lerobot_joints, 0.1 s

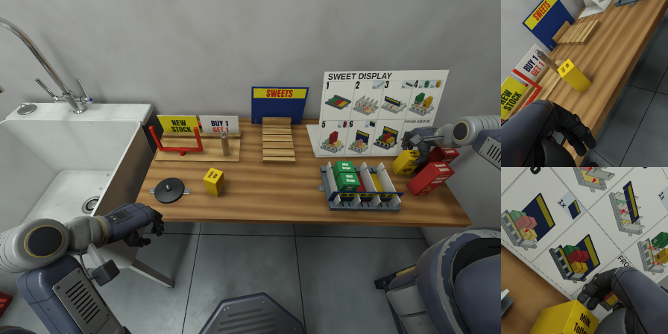R joints 83 88 -105 66 85 -37 -5, 486 -627 88, -4 -21 -98, 98 -18 0, 52, tips 15 13 124, 24 80 125, 6 79 125, -10 40 66, -21 39 59. L joints 29 2 -5 133 36 -112 -43, 332 199 102, 1 0 -100, -77 64 0, 14, tips 15 -32 124, 24 -61 126, 7 -60 125, -10 -40 66, -22 -40 59. Torso joints 540. Base. Camera 107 -14 615, 61 -10 -78, -16 -99 0
{"right_j1.pos": 83.5, "right_j2.pos": 87.6, "right_j3.pos": -105.0, "right_j4.pos": 66.4, "right_j5.pos": 84.7, "right_j6.pos": -37.1, "right_j7.pos": -5.4, "right_grip.pos": 54, "right_thumb_x.pos": 14.8, "right_thumb_y.pos": 12.9, "right_thumb_z.pos": 124.3, "right_index_x.pos": 24.0, "right_index_y.pos": 79.7, "right_index_z.pos": 125.5, "right_middle_x.pos": 6.4, "right_middle_y.pos": 79.3, "right_middle_z.pos": 125.0, "right_ring_x.pos": -9.7, "right_ring_y.pos": 40.2, "right_ring_z.pos": 66.1, "right_little_x.pos": -21.0, "right_little_y.pos": 39.3, "right_little_z.pos": 59.4, "left_j1.pos": 28.7, "left_j2.pos": 2.5, "left_j3.pos": -5.2, "left_j4.pos": 133.3, "left_j5.pos": 36.1, "left_j6.pos": -112.3, "left_j7.pos": -42.5, "left_grip.pos": 14, "left_thumb_x.pos": 14.6, "left_thumb_y.pos": -32.4, "left_thumb_z.pos": 124.2, "left_index_x.pos": 23.5, "left_index_y.pos": -61.4, "left_index_z.pos": 125.8, "left_middle_x.pos": 6.6, "left_middle_y.pos": -60.4, "left_middle_z.pos": 124.9, "left_ring_x.pos": -9.9, "left_ring_y.pos": -40.1, "left_ring_z.pos": 65.6, "left_little_x.pos": -21.7, "left_little_y.pos": -39.6, "left_little_z.pos": 59.3, "t1.pos": 539.9, "forward.pos": 0.0, "left.pos": 0.0, "turn_left.pos": 0.0}

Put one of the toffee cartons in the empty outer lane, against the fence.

{"right_j1.pos": 83.1, "right_j2.pos": 85.9, "right_j3.pos": -106.0, "right_j4.pos": 65.6, "right_j5.pos": 83.5, "right_j6.pos": -35.6, "right_j7.pos": -5.2, "right_grip.pos": 46, "right_thumb_x.pos": 14.8, "right_thumb_y.pos": 16.9, "right_thumb_z.pos": 124.3, "right_index_x.pos": 24.0, "right_index_y.pos": 74.7, "right_index_z.pos": 125.5, "right_middle_x.pos": 6.4, "right_middle_y.pos": 74.5, "right_middle_z.pos": 125.0, "right_ring_x.pos": -9.7, "right_ring_y.pos": 40.2, "right_ring_z.pos": 66.2, "right_little_x.pos": -21.6, "right_little_y.pos": 39.3, "right_little_z.pos": 59.8, "left_j1.pos": 28.8, "left_j2.pos": 2.2, "left_j3.pos": -5.2, "left_j4.pos": 133.2, "left_j5.pos": 36.0, "left_j6.pos": -112.0, "left_j7.pos": -42.9, "left_grip.pos": 14, "left_thumb_x.pos": 14.7, "left_thumb_y.pos": -32.3, "left_thumb_z.pos": 124.1, "left_index_x.pos": 23.5, "left_index_y.pos": -61.4, "left_index_z.pos": 125.8, "left_middle_x.pos": 6.6, "left_middle_y.pos": -60.5, "left_middle_z.pos": 124.9, "left_ring_x.pos": -9.9, "left_ring_y.pos": -39.8, "left_ring_z.pos": 65.1, "left_little_x.pos": -21.5, "left_little_y.pos": -39.6, "left_little_z.pos": 59.3, "t1.pos": 541.2, "forward.pos": 0.0, "left.pos": -0.1, "turn_left.pos": 0.0}
